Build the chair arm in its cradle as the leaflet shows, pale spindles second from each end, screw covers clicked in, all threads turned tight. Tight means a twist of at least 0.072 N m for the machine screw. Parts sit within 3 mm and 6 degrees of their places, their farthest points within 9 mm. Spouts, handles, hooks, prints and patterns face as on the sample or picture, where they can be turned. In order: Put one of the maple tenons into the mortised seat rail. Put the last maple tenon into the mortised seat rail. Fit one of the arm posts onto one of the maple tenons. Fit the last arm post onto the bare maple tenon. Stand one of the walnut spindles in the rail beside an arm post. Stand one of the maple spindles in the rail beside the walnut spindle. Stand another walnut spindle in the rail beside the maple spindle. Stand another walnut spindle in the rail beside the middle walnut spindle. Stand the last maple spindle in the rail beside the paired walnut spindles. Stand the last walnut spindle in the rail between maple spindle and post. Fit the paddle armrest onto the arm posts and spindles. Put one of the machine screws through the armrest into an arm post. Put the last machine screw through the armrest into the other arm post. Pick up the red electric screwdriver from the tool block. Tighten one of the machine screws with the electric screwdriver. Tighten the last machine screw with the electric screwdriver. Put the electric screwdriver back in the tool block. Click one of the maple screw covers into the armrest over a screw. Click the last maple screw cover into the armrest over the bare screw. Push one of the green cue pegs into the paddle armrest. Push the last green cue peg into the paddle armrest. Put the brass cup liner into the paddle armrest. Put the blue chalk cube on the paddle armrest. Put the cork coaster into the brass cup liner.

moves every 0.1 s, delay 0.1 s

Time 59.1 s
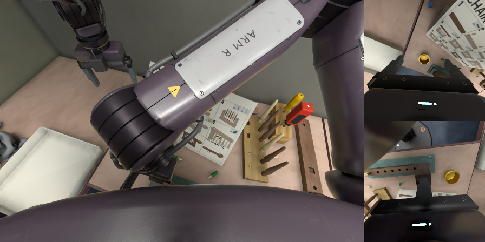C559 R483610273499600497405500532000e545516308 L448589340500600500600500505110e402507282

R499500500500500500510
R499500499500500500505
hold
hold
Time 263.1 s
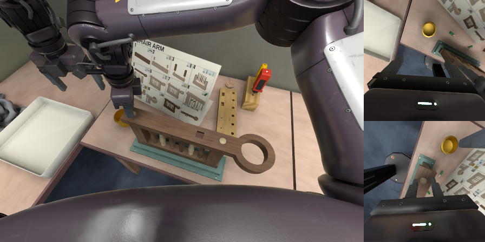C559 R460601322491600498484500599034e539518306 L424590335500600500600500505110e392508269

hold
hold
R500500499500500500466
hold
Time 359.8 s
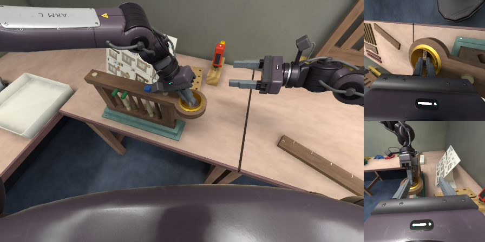C559 R539581344408524531532500595076e632549248 L509607335550585483420553527008e415527300

hold
hold
hold
hold
hold
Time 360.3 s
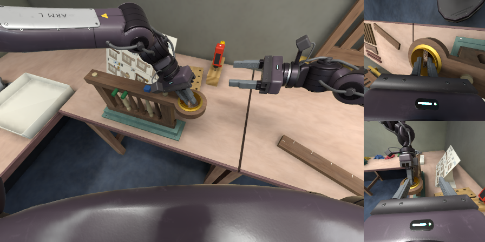C559 R539581344408524531532500595076e632549248 L509607335550585483420553527015e414527300

hold
L498497499
L496493500
L494490501
L493490501
L491485501
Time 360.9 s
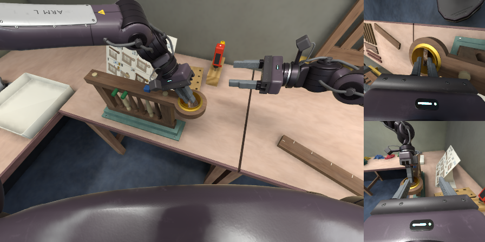C559 R539581344408524531532500595076e632549248 L508605335550585483420553527015e414526299

L486477503
L486477502502500502500
L491485498505499507500
L498493494507499512500
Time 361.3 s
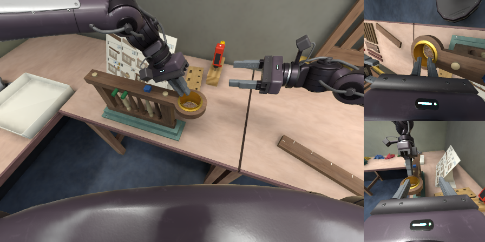C559 R539581344408524531532500595076e632549248 L503597337549586484419552527015e411521296

L503500491508499514500
L505503490509499515500
L504504490510499515500
L503503491510499514500
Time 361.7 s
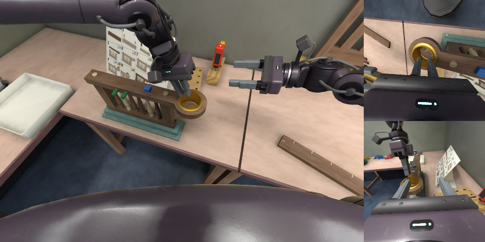C559 R539581344408524531532500595076e632549248 L504596334531595496410531531015e419513296

L503503490509499514500
L502502491508499513500
L502502493507499510500
L501501496504499506500
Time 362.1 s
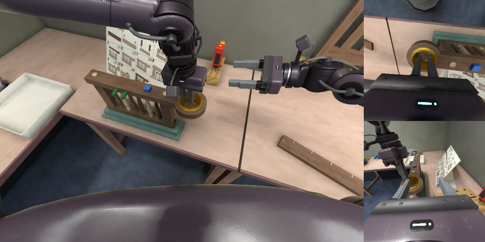C559 R539581344408524531532500595076e631549249 L506597330510599510406506532015e431507296

hold
hold
hold
hold
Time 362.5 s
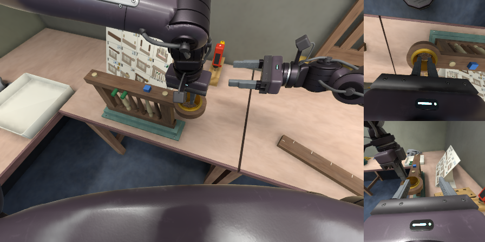C559 R538581344408524531532500595076e631549249 L506598330504599513405500531015e435505296

hold
hold
hold
L506490493500500500540
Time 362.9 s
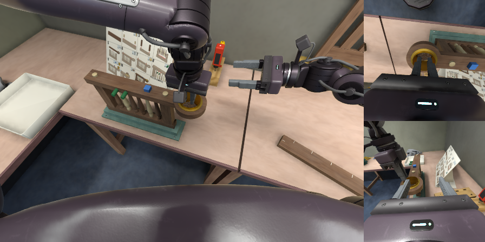C559 R539581344408524531532500595076e631549249 L506598330505599513405500531015e435505296

L513479488500500500540
L519470484500500500540e516484490
L522467481500500500540
L520471483500500500540
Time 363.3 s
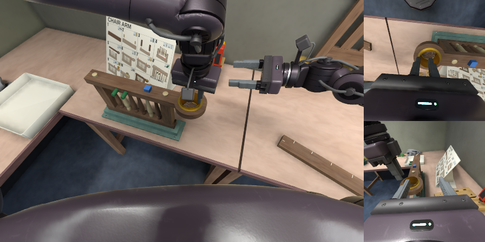C559 R539581344408524531532500595076e632549248 L512590325505599513405500531028e439501293

L513478488500500500540
L506489494500500500540
L500496498500500500540
L498499499500500500535
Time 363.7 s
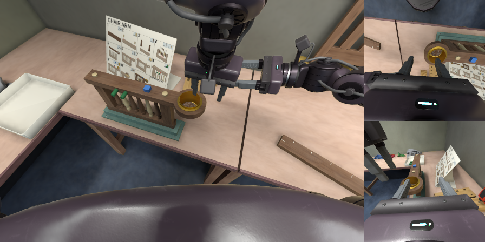C559 R538581344408524531532500595076e631549249 L518580321504599513405500531065e444497291

hold
L499500498
hold
hold
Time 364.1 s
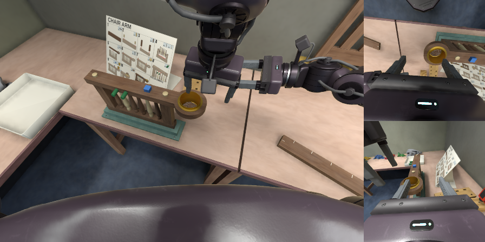C559 R539581344408524531532500595076e631549249 L518580321504599513405500531100e444497290

R499499499
hold
hold
hold
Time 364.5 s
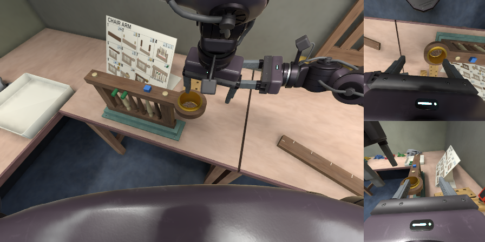C559 R539581344408524531532500595076e631549249 L518580321504599513405500531100e444497290

hold
hold
hold
hold
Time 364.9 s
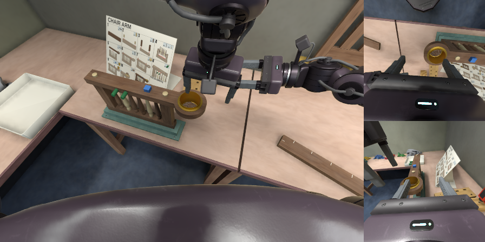C559 R539581344408524531532500595076e631549249 L518580321504599513405500531100e444497290

done
